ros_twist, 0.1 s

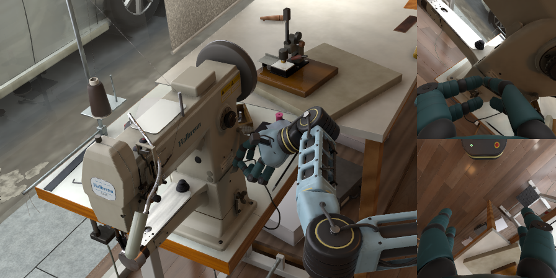R 512 19 1002, 0 0 -100, 0 100 0, 112, tips 19 -66 131, 19 66 131, -19 66 131, -19 -66 131. L 479 565 981, 45 69 -57, 85 -13 51, 0, tips 2 2 134, 19 -13 106, -19 -13 105, -19 13 105. Camera -499 795 1782, 80 -14 -58, -24 -97 -10

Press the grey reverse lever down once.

right_twist: {linear: {x: 0.000, y: 0.000, z: 0.000}, angular: {x: 0.00, y: 0.00, z: 0.00}}
right_gripper: {position: 0.112}
right_thumb: {thumb_x: 0.000, thumb_y: 0.000, thumb_z: 0.000}
right_index: {index_x: 0.000, index_y: 0.000, index_z: 0.000}
right_middle: {middle_x: 0.000, middle_y: 0.000, middle_z: 0.000}
right_ring: {ring_x: 0.000, ring_y: 0.000, ring_z: 0.000}
left_twist: {linear: {x: -0.011, y: 0.014, z: 0.049}, angular: {x: 0.00, y: 0.00, z: 0.00}}
left_gripper: {position: 0.000}
left_thumb: {thumb_x: 0.000, thumb_y: 0.000, thumb_z: 0.000}
left_index: {index_x: 0.000, index_y: 0.000, index_z: 0.000}
left_middle: {middle_x: 0.000, middle_y: 0.000, middle_z: 0.000}
left_ring: {ring_x: 0.000, ring_y: 0.000, ring_z: 0.000}
